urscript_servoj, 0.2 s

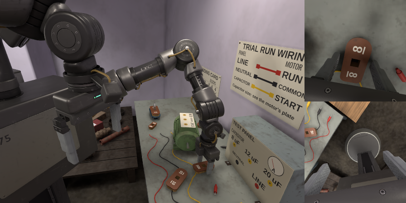R joints 146 -2 -91 105 -65 52 -150, 313 48 1174, 0 0 -100, 0 -100 0, 110. L joints -57 135 17 107 -39 10 9, 467 456 820, 0 0 -100, 74 -67 0, 62. Torso joints 667. Camera 573 -139 1400, -48 77 -42, 85 53 -2
servoj([2.5559, -0.0404, -1.5876, 1.8396, -1.1271, 0.9122, -2.6220]) # right
rq_move(0) # right
servoj([-0.9920, 2.3601, 0.3014, 1.8591, -0.6805, 0.1783, 0.1635]) # left
rq_move(110) # left
set_torso([0.667])

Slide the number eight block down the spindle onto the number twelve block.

servoj([2.5556, -0.0408, -1.5884, 1.8388, -1.1270, 0.9123, -2.6228]) # right
servoj([-1.0007, 2.3572, 0.3016, 1.8547, -0.6719, 0.1733, 0.1546]) # left
rq_move(203) # left
